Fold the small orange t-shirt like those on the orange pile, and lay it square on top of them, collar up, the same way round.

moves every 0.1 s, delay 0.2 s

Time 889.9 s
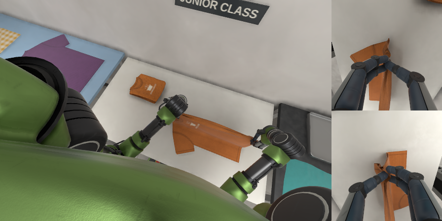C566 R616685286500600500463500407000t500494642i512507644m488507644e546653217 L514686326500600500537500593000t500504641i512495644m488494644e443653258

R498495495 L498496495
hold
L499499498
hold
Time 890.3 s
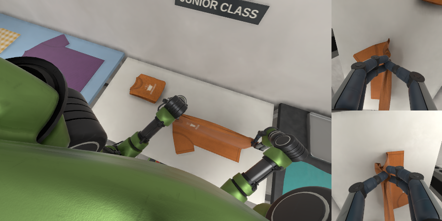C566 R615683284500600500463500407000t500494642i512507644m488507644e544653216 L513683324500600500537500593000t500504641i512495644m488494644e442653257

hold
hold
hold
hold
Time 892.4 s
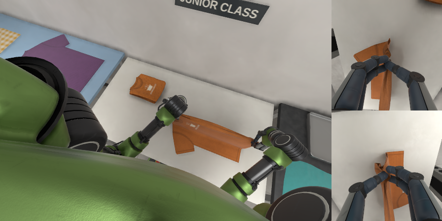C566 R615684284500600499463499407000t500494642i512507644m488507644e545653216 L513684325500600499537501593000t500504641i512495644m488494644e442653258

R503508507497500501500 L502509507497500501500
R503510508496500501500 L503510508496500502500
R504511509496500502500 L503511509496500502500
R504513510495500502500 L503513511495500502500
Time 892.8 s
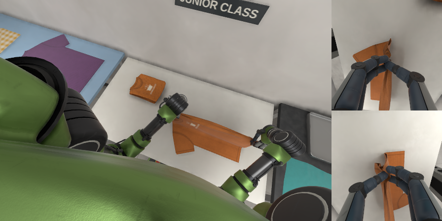C566 R616686286498600496463495407000t500494642i512507644m488507644e547654218 L514687327498600495537505593000t500504641i512495644m488494644e445654259

R504514511495500502500 L503514511495500502500
R504514512495500501500 L504515512495500502500
R504515512495500502500 L504515512496500502500
R504515512496500502500 L504515512496500501500
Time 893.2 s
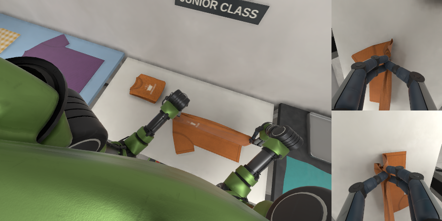C566 R618691289496599490463489408000t500494642i512507644m488507644e551654221 L515691330496599490537511592000t500504641i512495644m488494644e449654262

R505515512496500502500 L504515512496500501500
R505515512496500501500 L504515512496500501500
R504515512496500501500 L504515512495500502500
R504515512496500501500 L504515512496500502500
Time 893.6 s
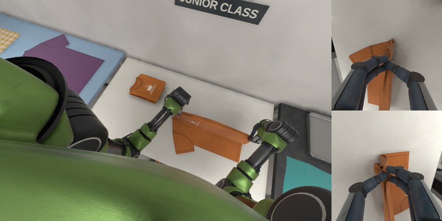C566 R619696293494599485464484408000t500494642i512507644m488507644e555654225 L517696334494599485537516592000t500504641i512495644m488494644e453654266

R504515512496500502500 L504515512496500502500
R505514512496500502500 L504515512496500502500
R505514512495500502500 L504515512495500502500
R505514512495500501500 L504515513495500501500
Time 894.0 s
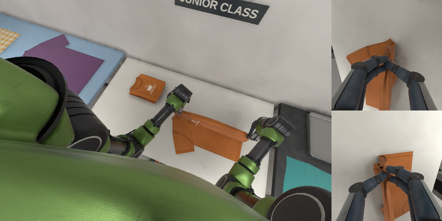C566 R621701297492598480464479409000t500494642i512507644m488507644e559653229 L519701338492598480536522591000t500504641i512495644m488494644e457653270

R504515512495500501500 L504515512495500501500
R504515512496500502500 L505515513496500501500
R504514512496500502500 L504515512496500502500
R505514512496500501500 L504514513497500502500
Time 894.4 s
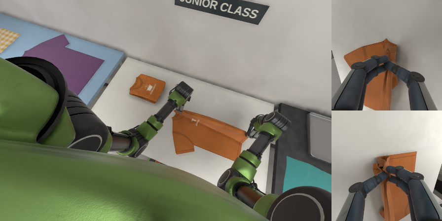C566 R623706300490596475464473411000t500494642i512507644m488507644e564652233 L521706341490596474536528589000t500504641i512495644m488494644e461652275

R505513513497500501500 L504513513497500501500
R505513513 L505513513498500501500
R505512514498500501500 L505512513
R505512514 L505512513499500500500
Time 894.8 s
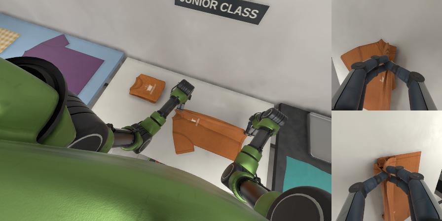C566 R625711304488595471465468412000t500494642i512507644m488507644e568651238 L522711345488595470536532588000t500504641i512495644m488494644e465651280

R505511515t500521487 L505512515499500500500
R505511514 L505512515
R505511515 L505511516
R506510515499500500500 L505510515500500500500
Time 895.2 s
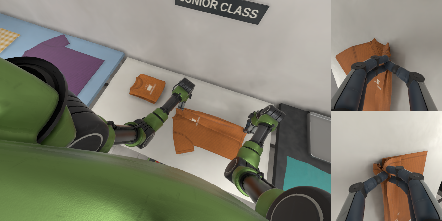C566 R626715308487594469465466413000t500494642i512507644m488507644e571649243 L524715349488594469535534587000t500504641i512495644m488494644e469649285

R506510515 L505510516
R506509516 L505510516500500500500
R506509516 L506509516
R506508516 L506508516500500500500
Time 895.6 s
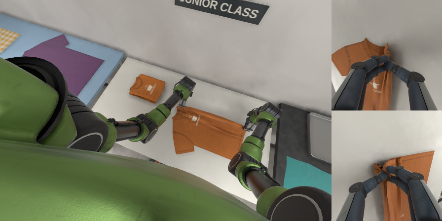C566 R628718313487594468465465413000t500495642i512507644m488507644e575646249 L527719354487594468535534587000t500504641i512495644m488494644e473647290

R506507516 L506508516
R506507516 L505507516
R506507516 L505507516
R506507516 L505507516
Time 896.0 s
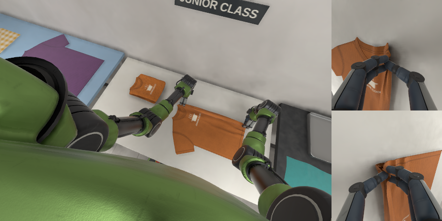C566 R631721319487594468465465413000t500495642i512507644m488507644e579643254 L529722360487594468535535587000t500504641i512495644m488494644e477644295

R505506515 L506506516
R505505514 L505505514
R505504513 L504504513
R504503511 L503503511
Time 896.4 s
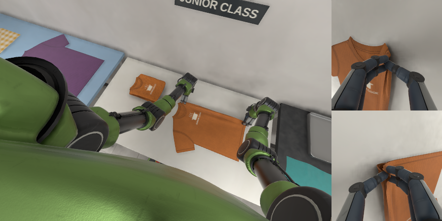C566 R633724324487594468465465413000t500495642i512507644m488507644e583639260 L531724365487594468535535587000t500504641i512495644m488494644e481640301

R503502509 L503502509
R502501507 L502502507
R501500505 L501501506
R501500504 L500501504
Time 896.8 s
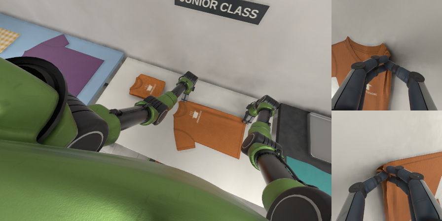C566 R634726327487594468465465413000t500495642i512507644m488507644e586635265 L532725369487594468535535587000t500504641i512495644m488494644e484636306

L500500503
R500499501
hold
hold
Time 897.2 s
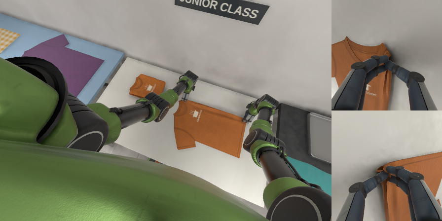C566 R635726329487594468465465413000t500495642i512507644m488507644e588632268 L533726370487594468535534587000t500504641i512495644m488494644e485633309

hold
Rt500517491i500486494m500485493 Lt500482490i500515492m500516492
R499498499t500511494i500490496m500489495 Lt500492497i500507497m500508497
Rt500510495i500492496m500491496 L499498499t500506503i500495501m500496501
R499498500t500502499i500498499m500497499 L499498500t500511504i500491502m500492502
Rt500494502i500504501m500504501 Lt500512504i500490502m500491502
Rt500491503i500507502m500506502 Li500493502
R499498499t500490504i500507502m500507502 Lt500503501i500497501m500497501
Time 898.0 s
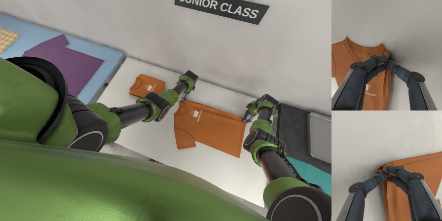C566 R635726329487594468465466413000t500494642i512507645m488508645e588632268 L533726370487594468535534587000t500508643i512492645m488491645e486633309

Rt500492503m500505501
Rt500494501i500505500m500505500 L499498499t500502500i500497500m500497500
R499498499i500503500 Lm500498500
hold
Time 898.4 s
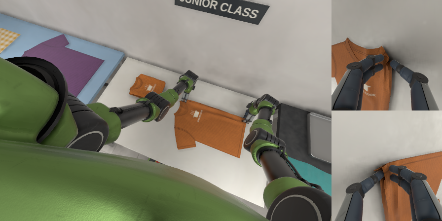C566 R635726329487594468465466413012t500485646i512514646m488514647e588632268 L533726371487594468535534587013t500516646i512485647m488485647e486633309

hold
Rt500495500i500504500m500503500 Lt500504500i500497500m500496500
Rt500495500m500503500 L499498500i500497500
R499498499t500495500
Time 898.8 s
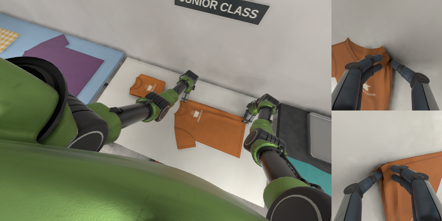C566 R635726330487594468465466413018t500482646i512517646m488517646e588632268 L533726371487594468535534587018t500518646i512483647m488483647e486633309

Rt500496500
Rt500493500i500504500m500504500 Lt500503500i500496500m500497500
R498498500i500503500 L499498499
hold
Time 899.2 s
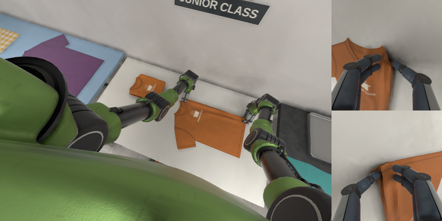C566 R635725330487594468465466413026t500477645i512520646m488520646e588632268 L533726371487594468535534587025t500522646i512480647m488480647e486633309

hold
R499499499t500494500i500504500m500504500 Lt500504500i500497500m500496500
Rm500503500 Li500497500
R499498499t500495501i500503500 L499498500
hold
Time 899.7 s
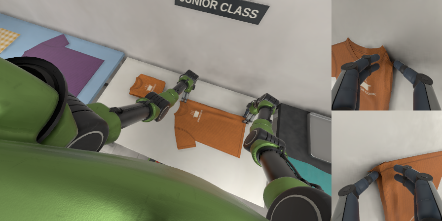C566 R635725330487594468465466413034t500473645i512524646m488524646e588632268 L533725371487594468535534587031t500525646i512476647m488477647e486633309

Rt500494501i500503500m500503500 Lt500503500i500497500m500497500
R499498500 L499498500
R500497500t500492500i500505500m500505500 L500496500t500505500i500495500m500495500
R500494501t500492501 L500494500
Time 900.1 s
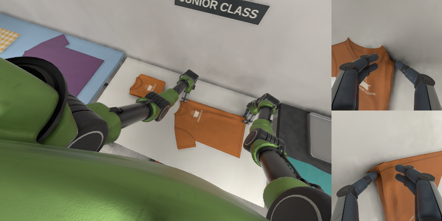C566 R635725330487594468465466413040t500470645i512527646m488526647e588632268 L533725371487594468535534587037t500528646i512473647m488473647e486633310

R500492501 L500491501
R500488501 L499489501
R500485501t500499500 L499485501
R499482501t500504500 L499482501
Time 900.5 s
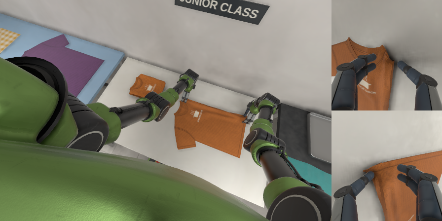C566 R635724330487594468465466413051t500462646i512531647m488531647e588632268 L533724371487594468535534587046t500533646i512469647m488469647e486633309

R499482500t500506499 L499483500
R499486499 L499486499
R498488497501500500500 L499488498501500500500
R498487496502500499500t500501500 L498488496
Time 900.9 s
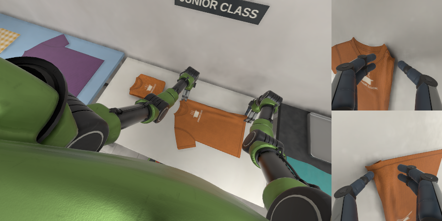C566 R636719331487594468465466413050t500464646i512532647m488531647e587633267 L533719372487594468535534587047t500533646i512469647m488468647e484634308

R496484494503500499500 L497485493502500499500
R495481491503500498500 L495482490503500498500
R493480486504500498500 L494480485505500498500
R491481480505500498500 L492481480506500498500
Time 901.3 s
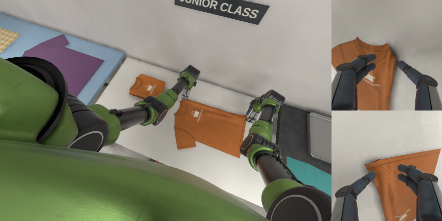C566 R635715330488595470465468412048t500467645i512532647m488531647e585636264 L533715371487594469535533587047t500533646i512469647m488468647e483636305

R488482475507500498500 L490483474507500498500
R486485470508500497500 L488485469507500497500
R484487466508500497500 L486487465507500497500
R484490463508500497500 L485490463508500497500
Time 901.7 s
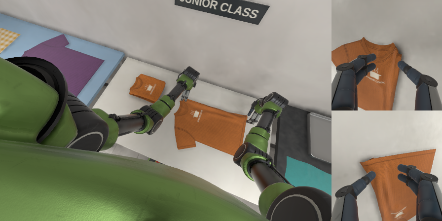C566 R633709325490596475464473411048t500467645i512532647m488531647e579643255 L531709366490596475536527589047t500533646i512469647m488468647e477643296

R484493463507500497500 L485493462508500497500
R484496463507500497500 L485496463507500497500
R485498464507500497500 L485498464507500497500
R485500465507500497500 L485500465506500497500
